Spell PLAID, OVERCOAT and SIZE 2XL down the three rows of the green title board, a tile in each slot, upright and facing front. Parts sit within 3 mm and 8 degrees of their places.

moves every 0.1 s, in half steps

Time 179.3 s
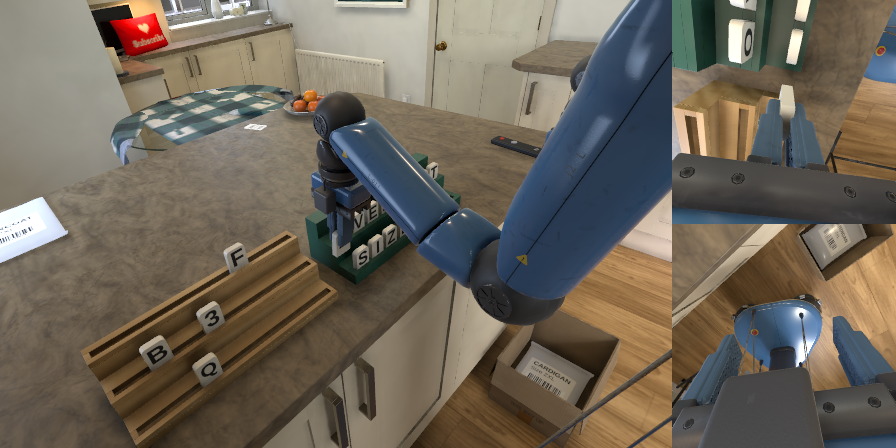C535 R605611424498600504595501531094e647579359 L493607391493600506569509428011e541578328

L589498590
L591496590
L591496590
L589498590499500496500
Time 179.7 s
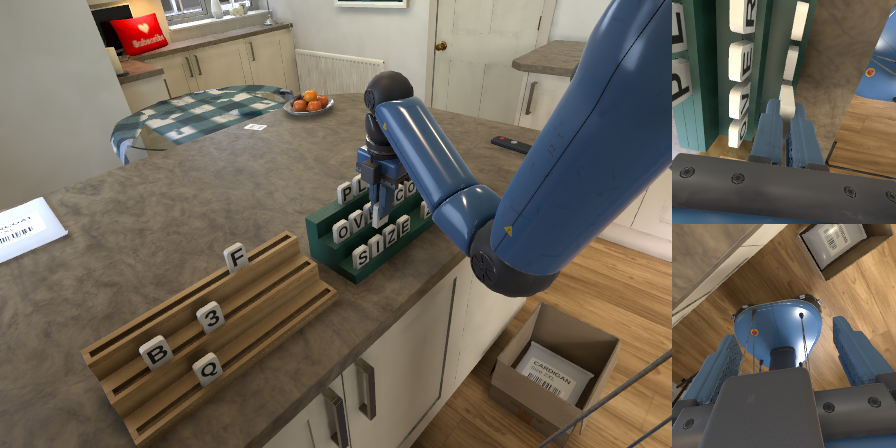C535 R605611424498600504595501531094e647579359 L513606410493600506569509428011e544576337

L589498590496500495500
L590496592496500493500
L588496593496500493500
L588498591493500492500
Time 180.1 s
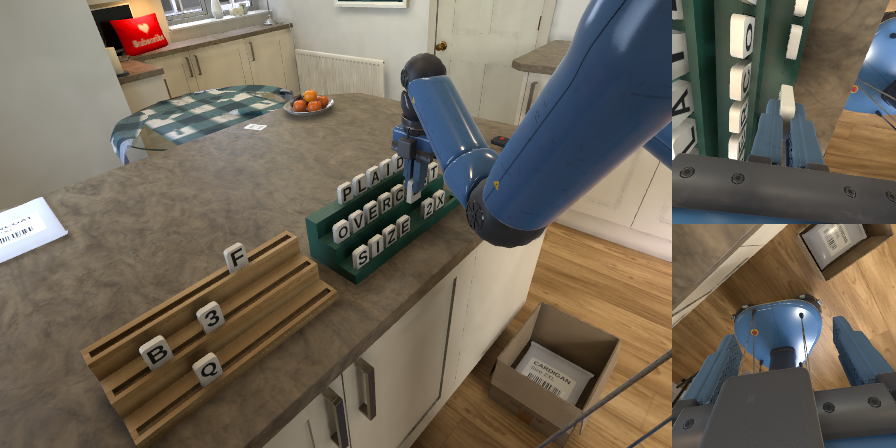C535 R605611424498600504595501531094e647579359 L533606430497600502569503428011e547569354

L589498590
L586498587
L574502574
L559508558
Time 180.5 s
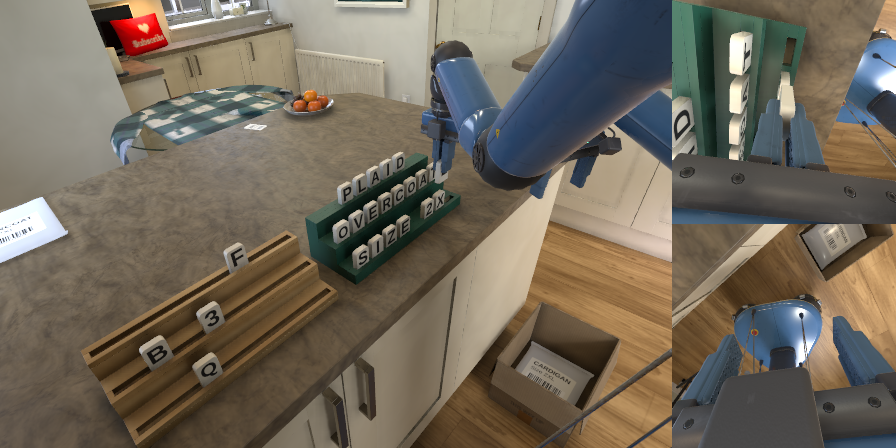C535 R605611425498600504595501531094e647579359 L552606449500600499569500428011e553559370

L537514535
L518516518
L504510507
L501502502
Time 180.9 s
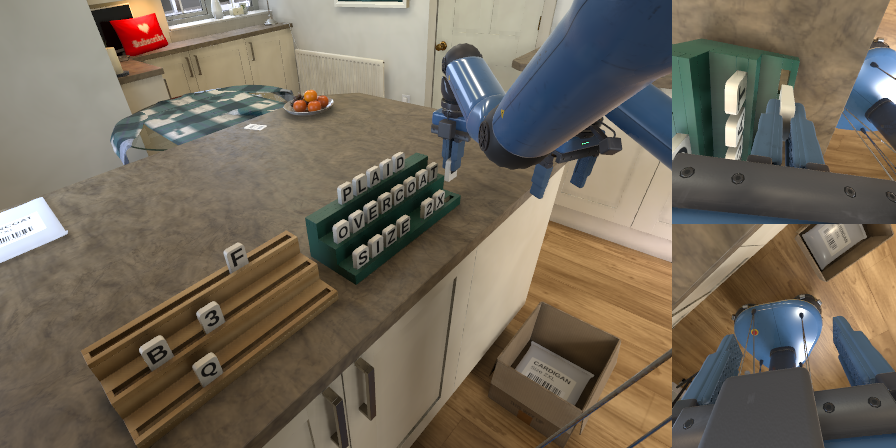C535 R605611424498600504595501531094e647579359 L557609454500600500569500428011e555555374

hold
hold
L500512500
L500526500
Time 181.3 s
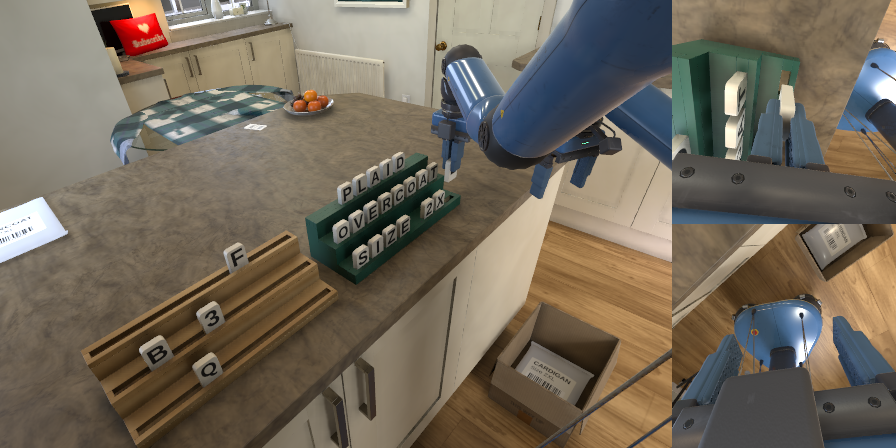C535 R605611424497600504595501531094e647579359 L557610454500600500569500428011e555555374

L500542500
L500554500
L500548500
L500534500
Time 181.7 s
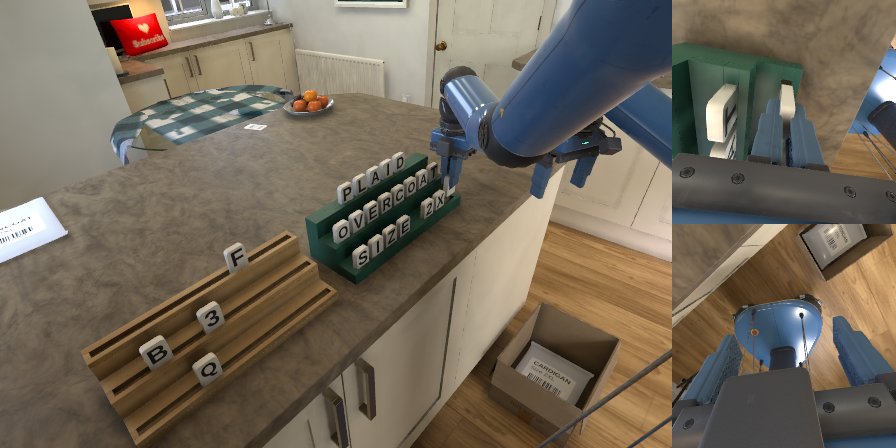C535 R605611424498600504595501531094e647579359 L557620454500600500569500428011e555554375

L500526500
L500520500
L500516500
L500514500
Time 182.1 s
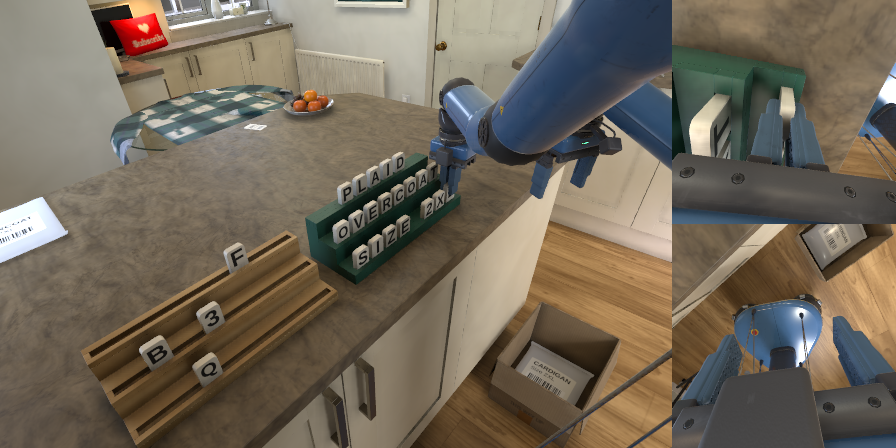C535 R605611424497600504595501531094e647579359 L557626454500600500569500428011e555554375

L500508500
hold
hold
L500500500500500500519
hold
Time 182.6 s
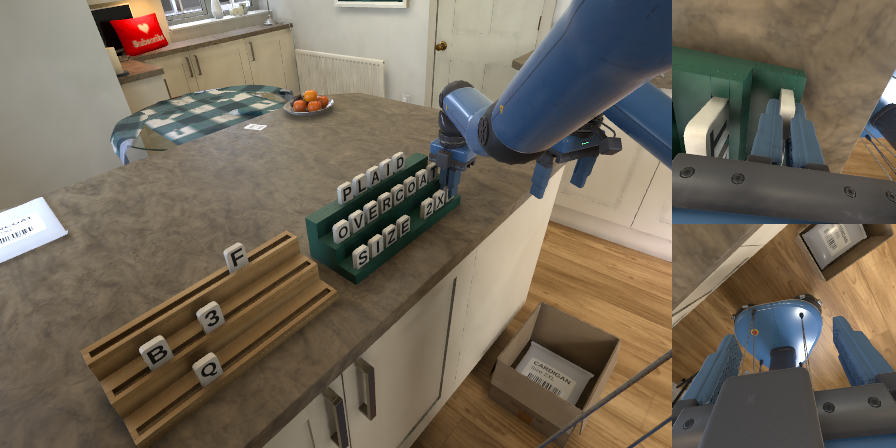C535 R605611424497600504595501531094e647579359 L557627454500600500569500428012e555554375

hold
hold
hold
hold
L500496500
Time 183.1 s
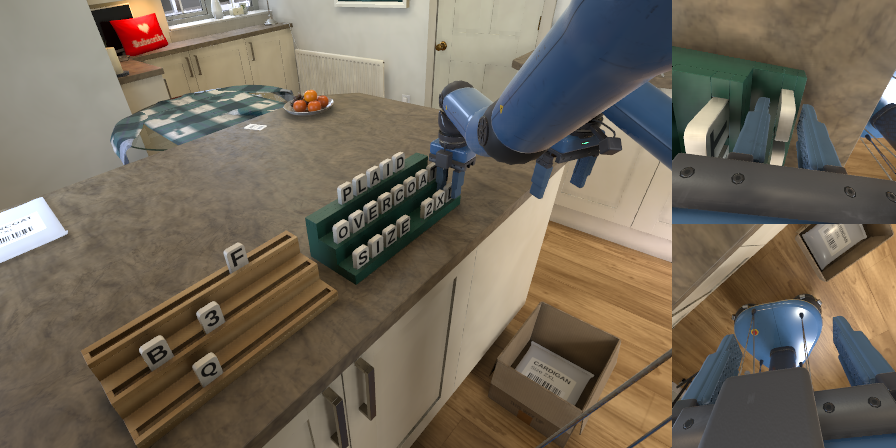C535 R605611424498600504595501531094e647579359 L557627454500600500569500428030e555554375

L500490500
L500480500
L499470498
L498456494
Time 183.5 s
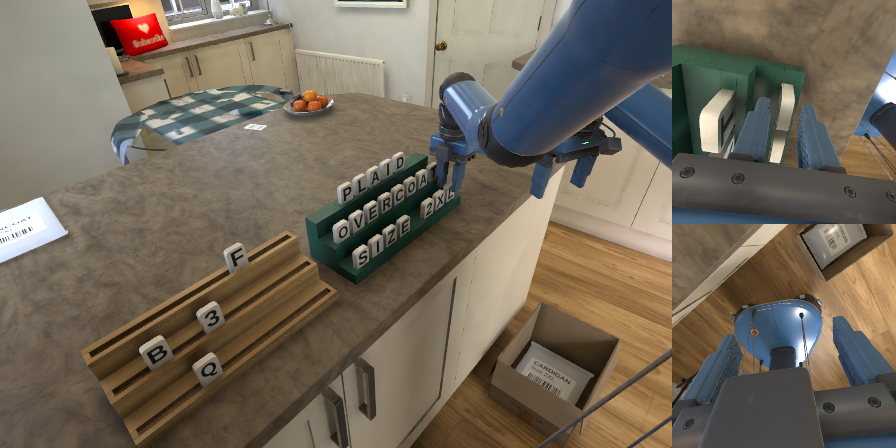C535 R605611425497600504595501531094e647579359 L557621454500600500569500428030e555554375

L495444489
L487438477501508502500
L480436460504522505500
L471440446509536508500
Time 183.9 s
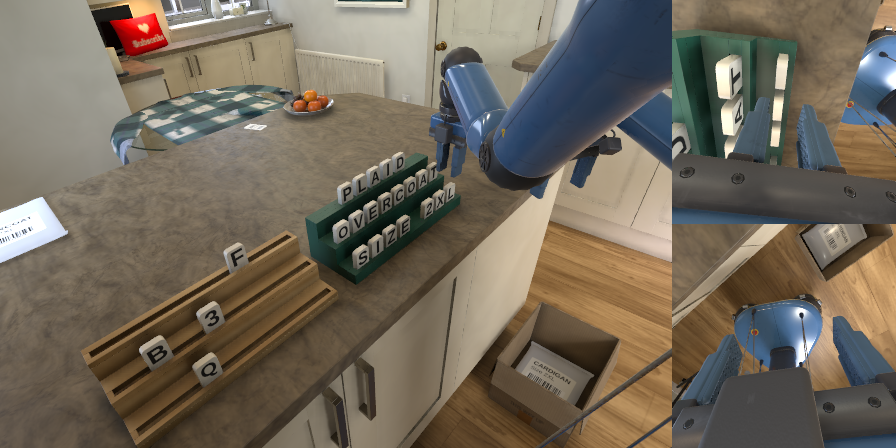C535 R605611425497600504595501531094e647579359 L554607448498600503560504420030e554560368

L465446437512544511500
L464450434512550513540
L463452432511556516540
L464454434513560515540
